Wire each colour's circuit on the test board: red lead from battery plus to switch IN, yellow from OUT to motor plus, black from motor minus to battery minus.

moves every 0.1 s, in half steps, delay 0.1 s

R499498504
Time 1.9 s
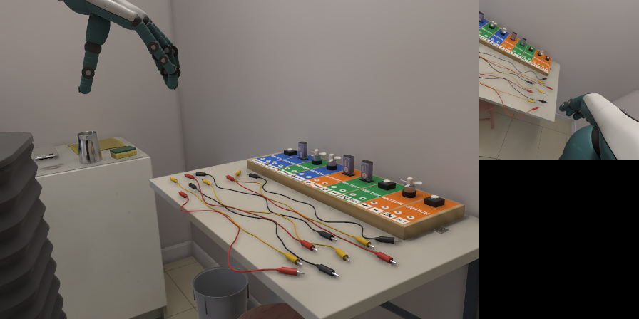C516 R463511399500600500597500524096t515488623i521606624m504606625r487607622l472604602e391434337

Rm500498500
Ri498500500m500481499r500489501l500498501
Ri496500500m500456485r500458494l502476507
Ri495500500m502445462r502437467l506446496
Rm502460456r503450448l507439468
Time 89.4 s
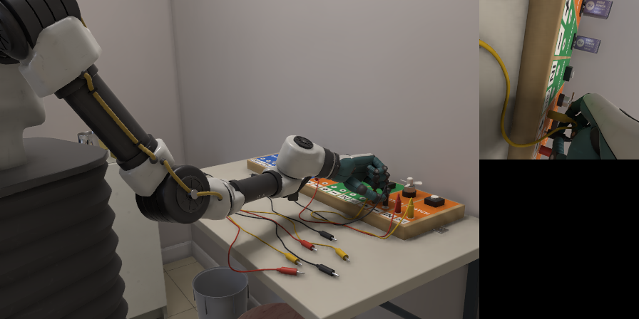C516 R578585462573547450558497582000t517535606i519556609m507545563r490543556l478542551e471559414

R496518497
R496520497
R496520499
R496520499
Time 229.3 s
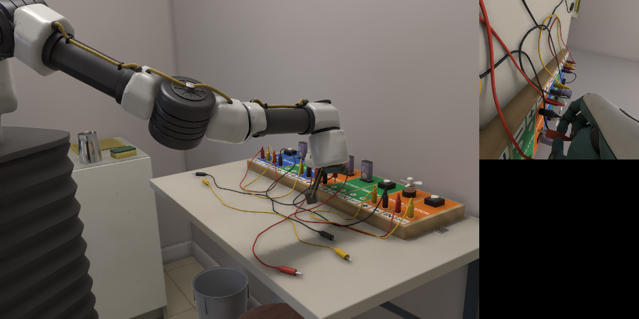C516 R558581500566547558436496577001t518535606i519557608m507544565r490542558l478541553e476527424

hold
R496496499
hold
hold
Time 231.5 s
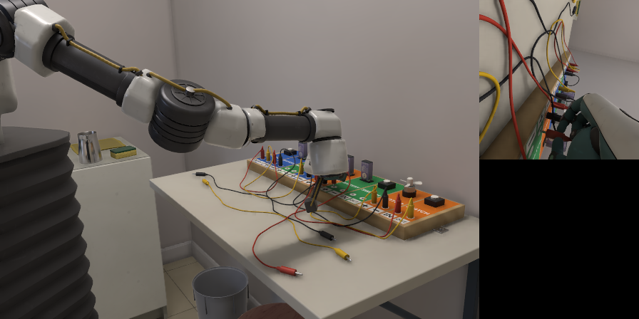C516 R557583500565548558436494577001t518535606i519556608m507544565r490542558l478541553e475527425

Rt501509496i502491495m500500499r500500499
Rr500501499l500501499
Rt501509496r500501498
R496498499t501511494i501489493m500501499
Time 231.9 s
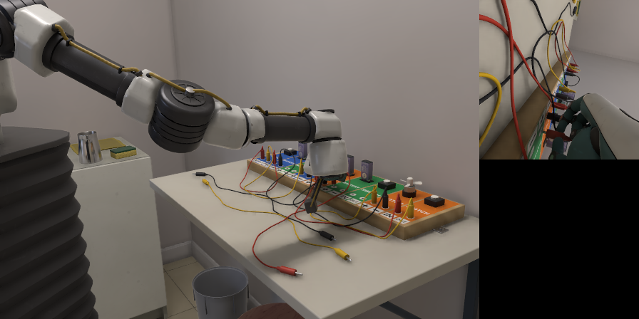C516 R557584500565548559436494577000t518535606i520556608m507544564r490543557l478541552e475528425

Rt501513493i501487492
Rt502515492i502485491
Rt502513493i502487492m500500499l500500499
R496498499500500500500t502516491i502484490
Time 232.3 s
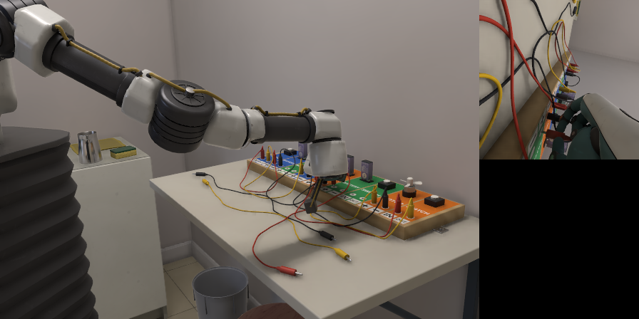C516 R557584500565548558436494577001t517535606i520557608m507545563r490543556l478542551e475528425

R496500499t503518489i503483488
R498504500t503519488i503481487
R498508502
R496510501
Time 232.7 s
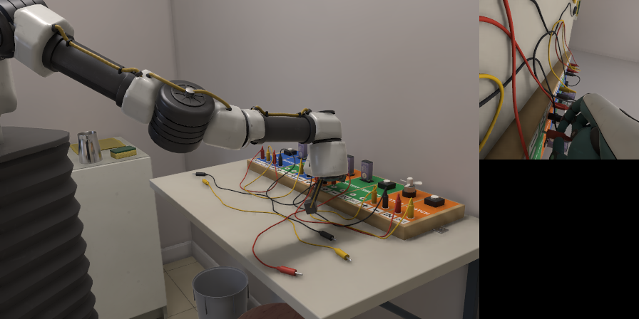C516 R557585500565548559436493577000t517536606i518556608m507545563r490543556l478542551e475528426

R496510501t503520488
R496512499
R496516499
R496516499
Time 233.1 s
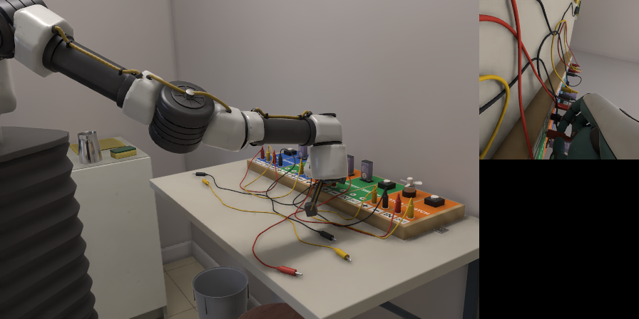C516 R558586500565548559436493577000t516536606i518557609m507545563r490543556l478542551e475529429

R494516499
R494516499
R494518499
R498496502500500500500
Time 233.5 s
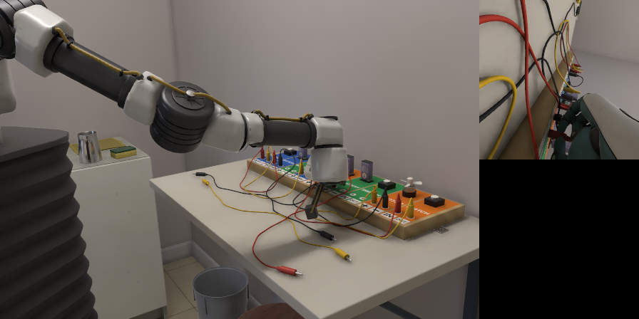C516 R558587500565547559436493577000t514536606i518557609m507545563r490543556l478542551e475529430

R496494499i505479485
hold
hold
hold
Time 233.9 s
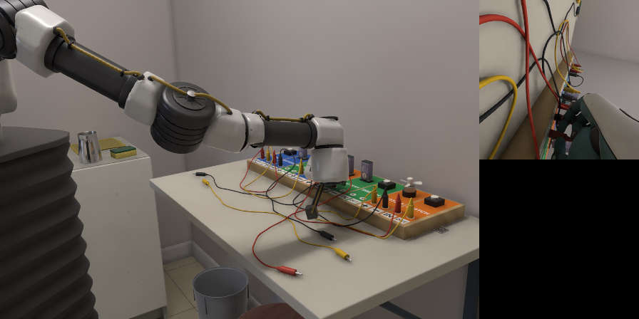C516 R558587500565548559436493577000t515536606i518557609m507545563r490543556l478542551e475529429

hold
R494494499i505480485
R492492498t504513493i503486490m500499503r500499502l501500501
R487486491t503502499i501498496m500498507r500499504l501498505
R482476486500500500500t502493501i499508498m500499506r500497507l501497506
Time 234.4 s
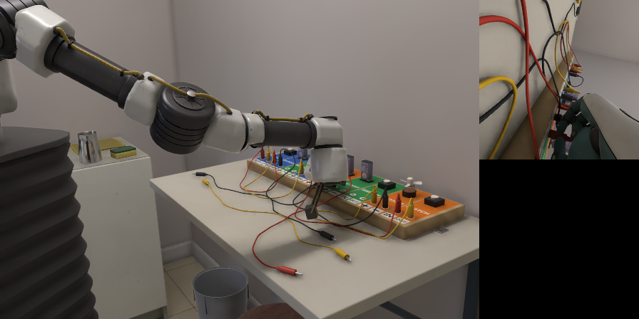C516 R558587500565548559436493577000t515536606i519557609m507544564r490542557l478541551e475529427

R477464481497504504500t502491502i499509499m500499508r500498507l500499504
R477450481497510506500t501491502i499509500m500500506l500500502
R479436484492518511500t500497499i499503500l500500502
R482432488491522513500r500500502l501499503
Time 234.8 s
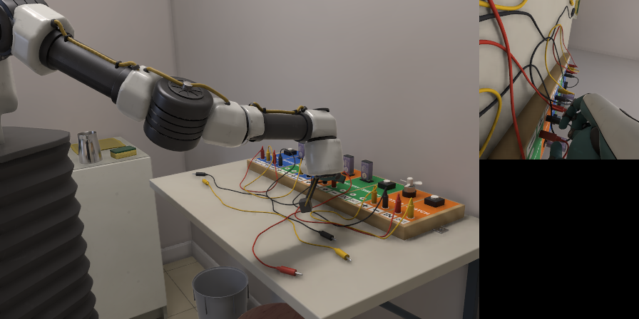C516 R554581496567550555440493580012t518527608i518566607m507543574r490540564l478539557e476520413

R486450497494516511500l500500502
hold
Rl500500501
hold
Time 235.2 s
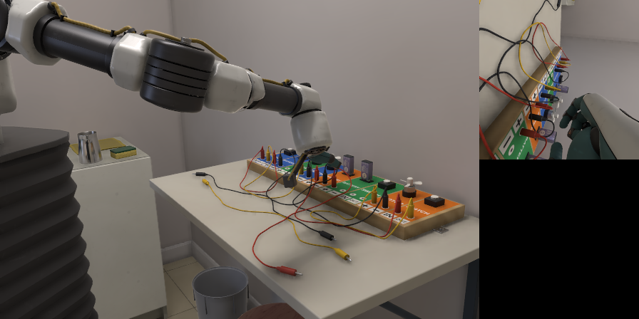C516 R553573495568557547448493585012t517528606i517566607m507543574r490540566l478539559e478510409

R498496500
B499501496
B498504486
B495508471
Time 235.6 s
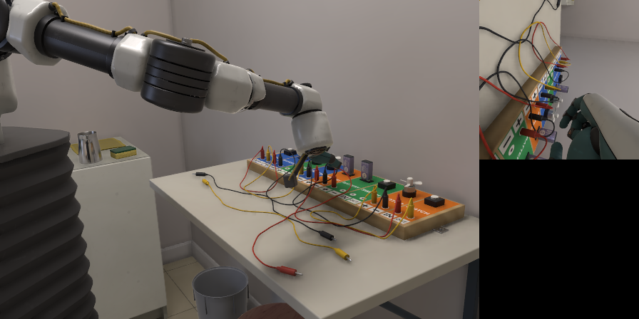C516 R553574492569557546449493586011t517528606i517566607m507543574r490540566l478539560e476510407

B493512455
B491516443
B489519433
B488521427
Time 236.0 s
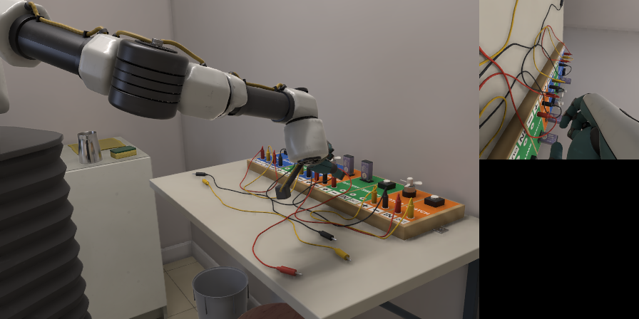C516 R550574468574557537460493591011t517528606i517566607m507543574r490540566l478539560e460509390

B488521425
B489521427
B490519431
B491517439
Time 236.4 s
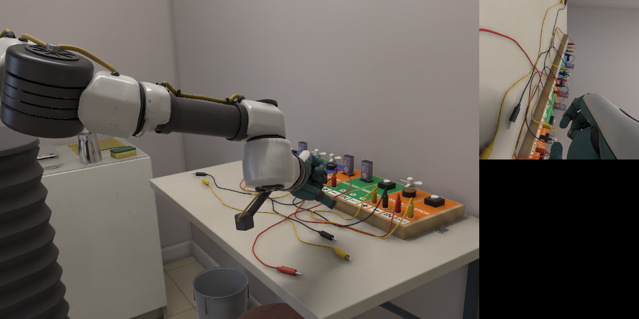C516 R537573428580556521480493598012t517528606i517566607m507543574r490540566l478539560e434510371

B492514451
B494509467
B497505482
hold
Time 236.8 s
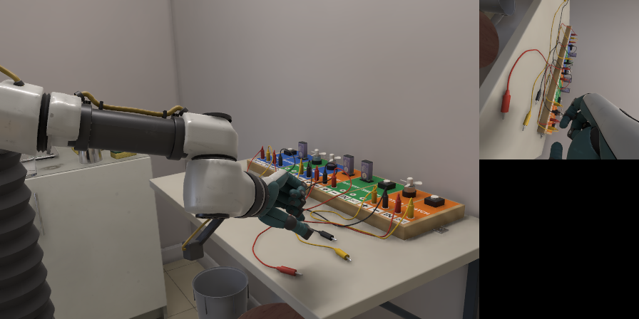C516 R525573405582556510493493599012t517528606i517566607m507543574r490540566l478539560e419510364

hold
hold
hold
hold
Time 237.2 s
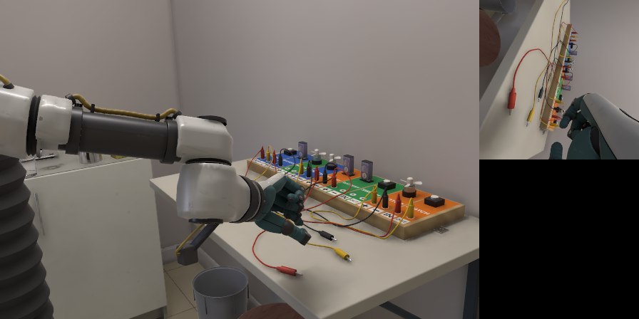C516 R526574405582556510493493599012t517528606i517566607m507543574r490540566l478539560e419510364

hold
hold
R498496502
hold
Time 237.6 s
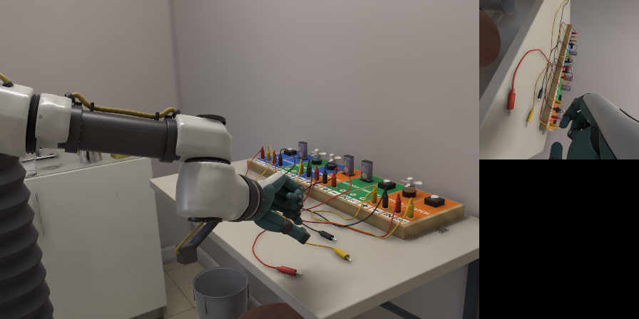C516 R526573405582556510493493600012t517528606i517566607m507543574r490540566l478539560e419510364

hold
R495506507499506504500
R492516511498512510500
R489522514498516512500
R489520514498518512500
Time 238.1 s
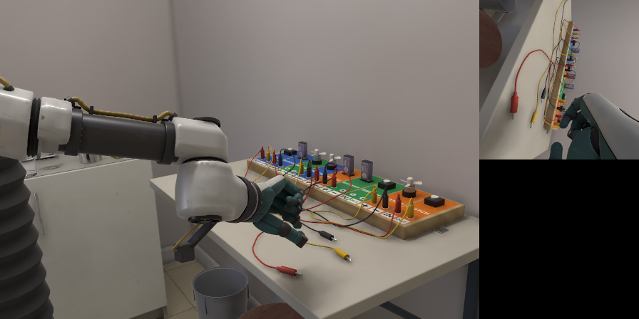C516 R525577407579561503501494600012t517528606i517566607m507543574r490540566l478539560e418511364

R491520517498518512500
R491518517500518512500
R493516517500516510500
R493516515498516510500
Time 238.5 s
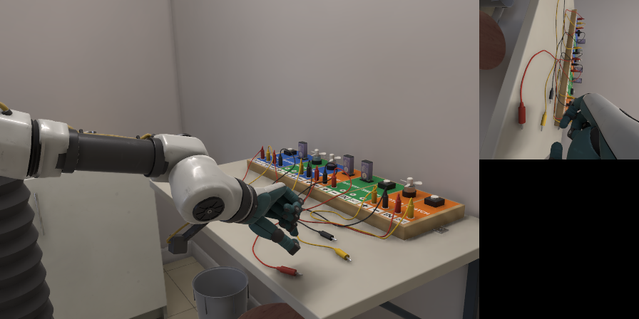C516 R523581408574567496511494599012t517528606i517566607m507543574r490540566l478539560e415519364

R493518517498516510500
R491520517498518512500
R488530522497526516500
R487536524496530520500
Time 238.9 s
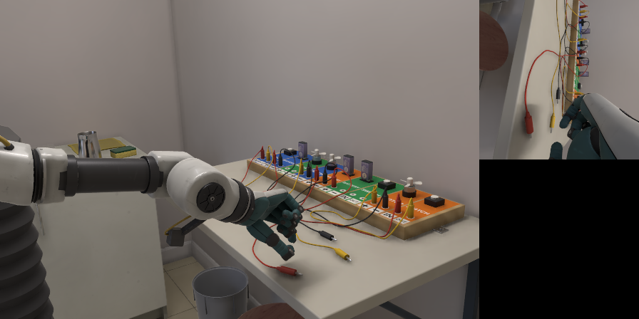C516 R522586411567573486523497597012t517528606i517566607m507543574r490540566l478539560e412530369

R490528520497524516500
hold
hold
hold
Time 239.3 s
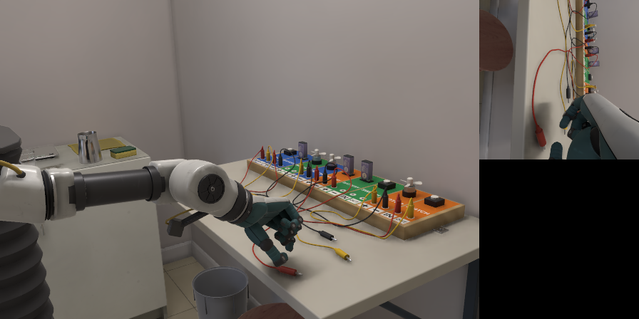C516 R520590413560577478534500594012t517528606i517566607m507543574r490540566l478539560e411537375

hold
hold
R496512497500520498500t500502500i500498500
R495528495500538498500
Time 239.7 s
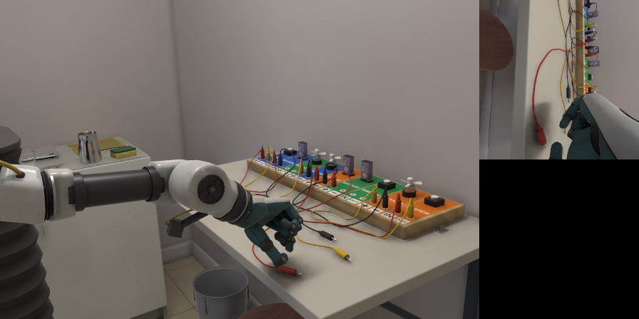C516 R520592412559577474540500592010t517529606i517565607m507543574r490540566l478539560e410539375

R493538497500538498500t501505498i501495498m500500499r500500499l500500499
R496530501498522498500t500501500i500499500m499500500r499500500l501500500
R498518502498510500500t500504499i500496499m500500499r500500499l500500499
Rt500499501i500501501m500500501r500500501l500500501
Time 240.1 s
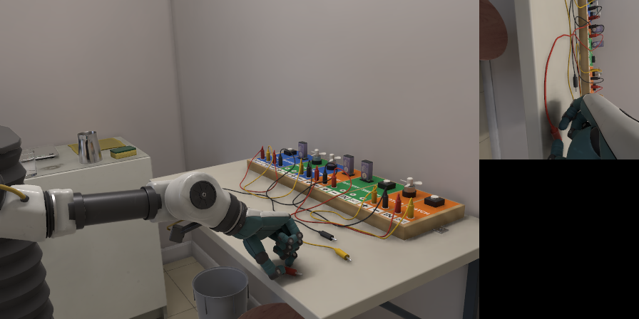C516 R520597412555576466553500585006t518532605i518562607m506543574r490540566l479539559e407547383

R500498500500500500500i500501501
hold
hold
Rr500500499l500500499
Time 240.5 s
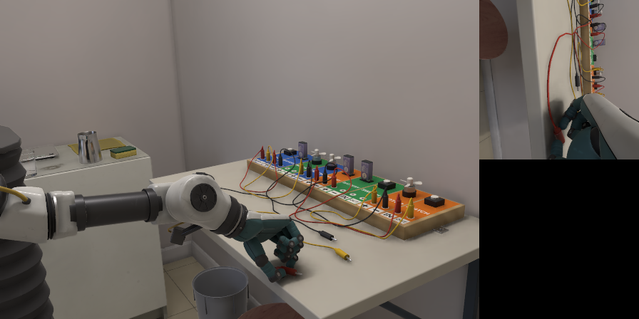C516 R520598412555576466553500585007t518531606i518563608m506543575r490540567l478539560e407547383

Rt500505500i501495500
R498498502
Ri500495500
Ri500495500
Rt500499499i500498499m500500499
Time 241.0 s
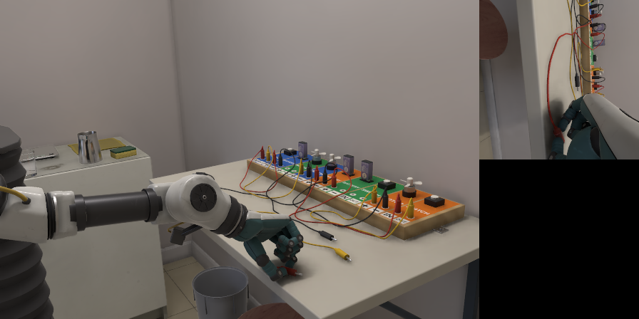C516 R520598412555576466553500585001t518535606i518558608m506543575r490540566l478539559e407547383

Rt501502498i501496497m500500497r500501498l501501498
Rt500502498r500500497l501501497
Rt500503499i500497499m500500497r500500497
Rm500500497r500500497l500500498
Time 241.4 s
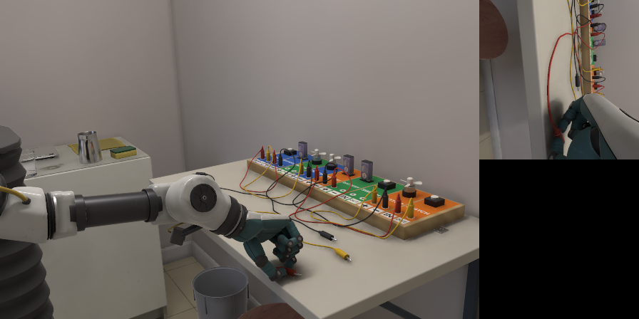C516 R520598412555576466553500585001t518534606i518557607m507543571r490540563l479540556e407547383

Rm500500497r500500497l500500498
Rm500500497r500500497l500500498
hold
R500500502t500503499m500500497r500501498l500501498
hold
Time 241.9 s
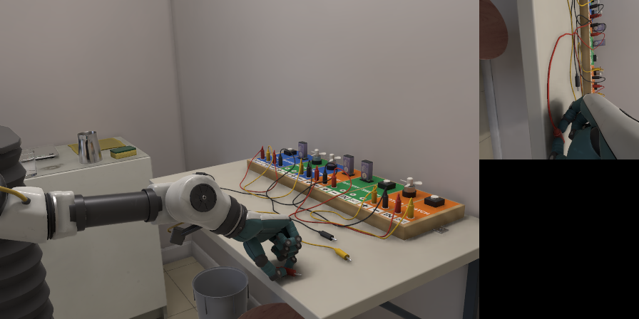C516 R520598412555576466553500585001t518534606i518557607m507543567r490540559l479540554e407547383

Rt500504499i500496499m500501498
Rt501505498i501496498r499501499
Rt501506498i501495498m500501498l500501499
Rt501507497i501494497r500501498
R500498502500496500500i501493497r500501498l500501499
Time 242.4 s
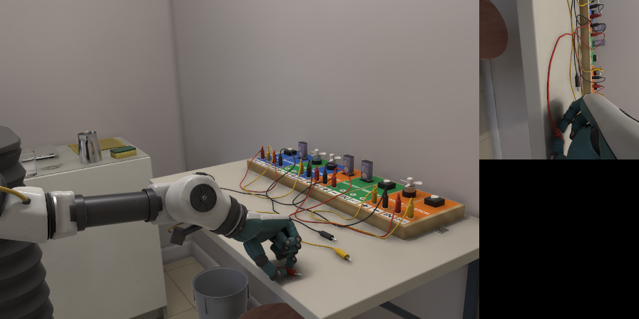C516 R520598412555576466553500585001t518534606i519557608m507545564r490542558l478542552e407547383

R504490509500480500500t501508496m500500499l500500499
R507486516500462500500r500501499
R508488520500450500500i501494497
R506492520500448500500i502493496
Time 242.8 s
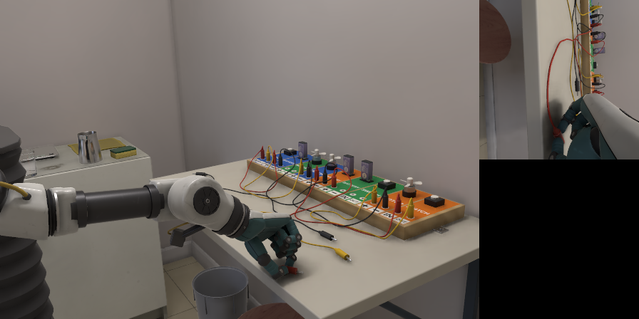C516 R521597414559576475539500592001t518535606i518557608m507545563r490543556l478542551e410543380

R507496518500450500500
R507502518500454500500
R504506519500460500500
R501504515t501506497i500494496
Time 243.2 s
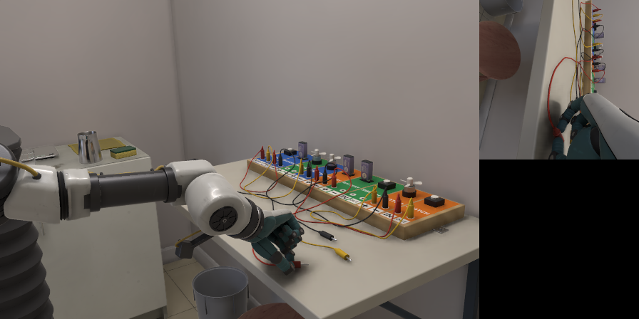C516 R523597417564576495508500600001t518535606i520557608m507545563r490543556l478542551e417538381

R498500508500490500500i500495497
Rt501505498
hold
Rt501506497i501494497
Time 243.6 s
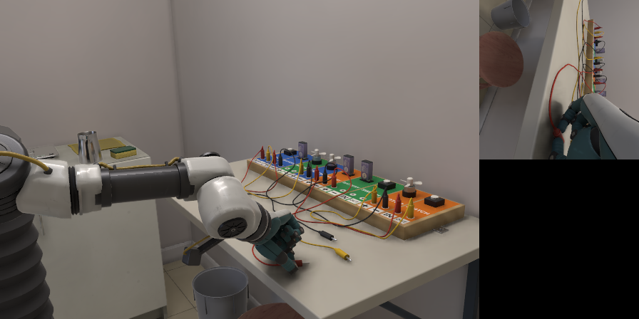C516 R523598419565576500500500600001t518534606i519557608m507545563r490543556l478542551e418538382

Rt500503499i500497499
R498498502t500499500i500501500
R498490502504506501500t500497500i500503500
R498480502507514503500t500495502i500505500
R498474502515528505500t500493502i499508500m500499503r500499502l500499502
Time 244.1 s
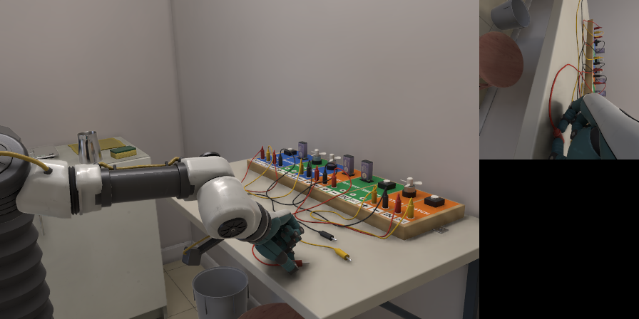C516 R523597419564577499504498600006t517532606i519560608m507545563r490543556l478542551e417537381

R498474502523542508500t500497500i499506500m500500506r500497504l501498503
R498478502531552510500m500500506r500498506l501498506
R498480502533556510500m500500506r500499504
R498484502531554510500m500499505
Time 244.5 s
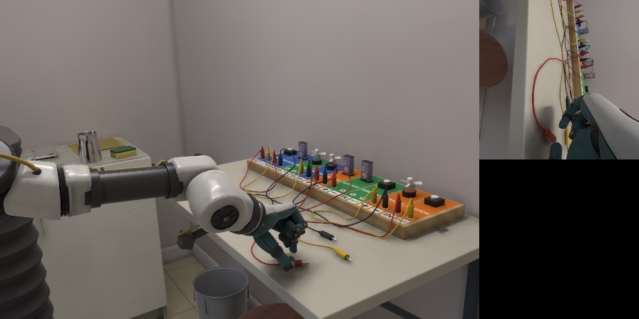C516 R523593418559581495530484594012t517528607i518566608m507544569r490540561l479539556e413539378

R498484502530554512500m500499504r500500502l500500502
R498484502530552512500r500500502
R498486502530554512500r500500502l500500502
R498488502531556510500r500500502
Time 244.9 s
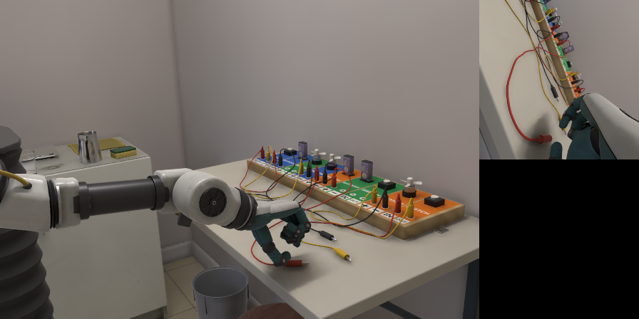C516 R523591418550586492562471573011t518528606i518566608m507543574r490540564l478539558e409543380

R498490500532560512500r500500502
R498490500536564513500
R498492500540572514500
R496492499544580513500
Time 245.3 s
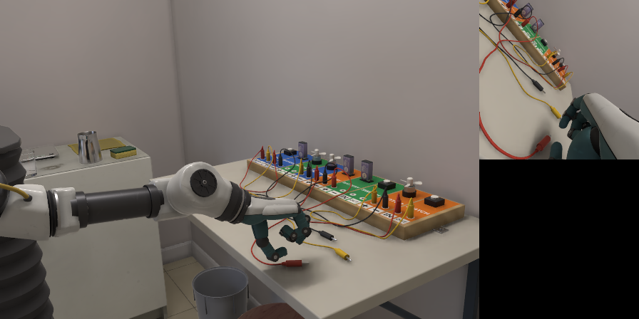C516 R522590418539592494587465535011t518528606i518566608m507543574r490540566l478539560e407548385

R492496498545586509500
R490496500547590501500
R485502501544594494500
R484502501543596490500
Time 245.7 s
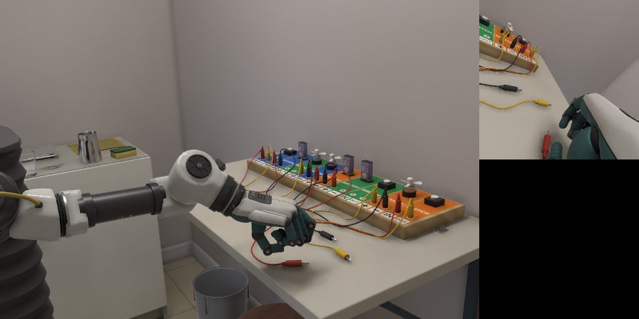C516 R520590418535594503588468465011t518528606i518566608m507543574r490540566l478539560e406554395

R483504503541596489500
R483504503543598490500
R485504503543598490500
R485504503542598492500
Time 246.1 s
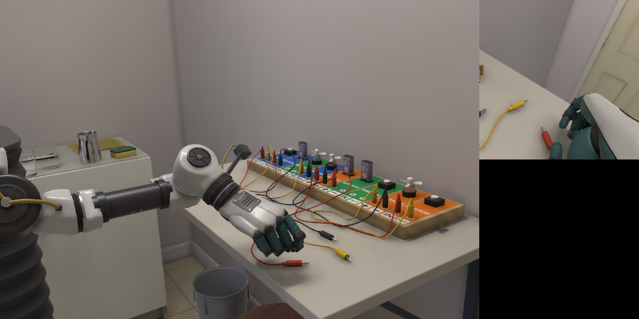C516 R518591418544590504545481413011t518528606i518566608m507543574r490540566l478539560e409558410

R485504503540594491500
R487502504530572493500
hold
R496496499504510501500
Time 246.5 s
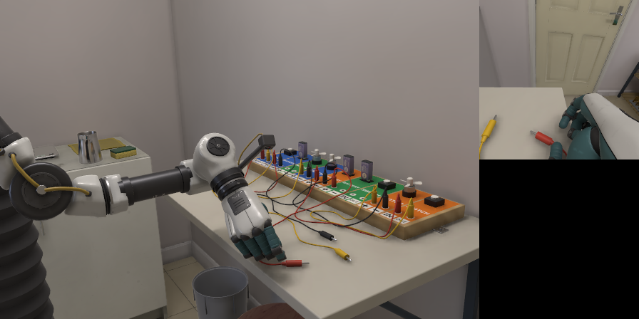C516 R516592418549587499501499400011t518528606i518566608m507543574r490540566l478539560e415556421

R496496499
hold
R504500501t500501500i500499500
R520516502500502498500t500504499i500497499m500500499r500500499l501500499
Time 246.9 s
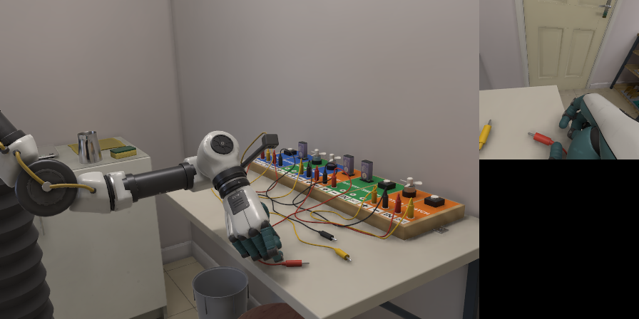C516 R516592418548588499499500400011t518529606i518566608m507543574r490540566l478539560e416556421

R532528502t500501500i500499500m500501501r499500500l501500500
R526532503t500503499i500497499m500500499r500500499l500500499
R512524502500500500500t500499500i500499500m500500501r500500501l500500501
Rt500502499i500497499m500500499r500500499l500500499
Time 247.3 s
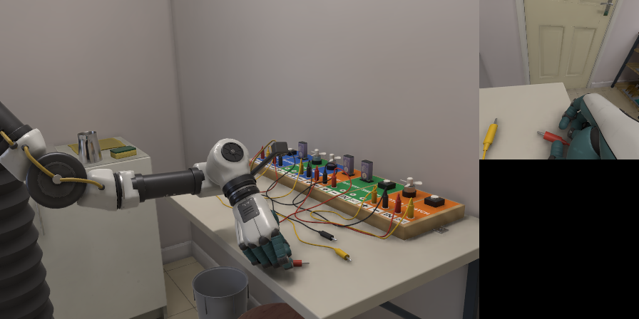C516 R521598418549587499498500400007t518531606i518563607m507543573r490540565l478539559e420553426

Rt500499501i500500501m500500501r500500501l500500501
R496496499
hold
hold
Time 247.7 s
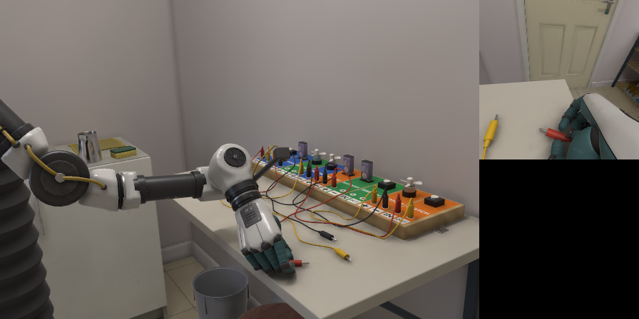C516 R521599418549587499498500400007t518531606i518563608m507543574r490540566l478539560e420553426

hold
hold
R498494500
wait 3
R496498499t500505500i501495500
R496500499
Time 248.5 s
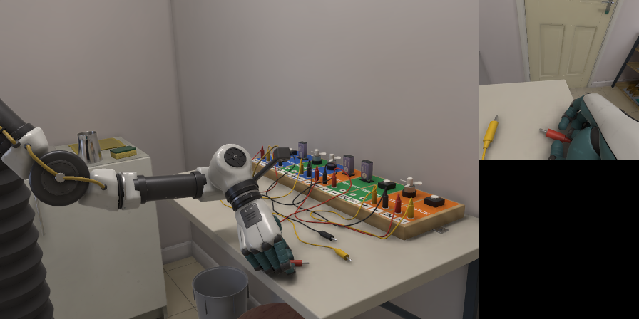C516 R521599418549587499498500400006t518531607i518562608m507543574r490540566l478539560e420553426

Ri500495500
Rt500501500i500495500
R498498502t500499499i500498499l501500499
Rt500502498i501496497m500500498r500500497l501500498
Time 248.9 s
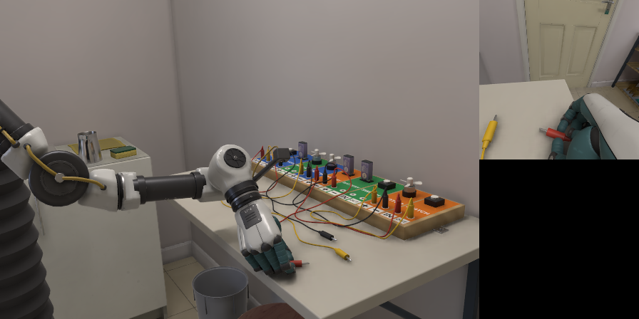C516 R521599418549587499498500400002t518534607i518557609m507543574r490540566l478539560e420553426

Rt501506496i502494496m500500497l501500497
Ri501494497m500500497r500500497
Rt501507497i501493497m500500497r500500497l501500497
R498484500495496503500t500503499i500497499m500500497r500500497
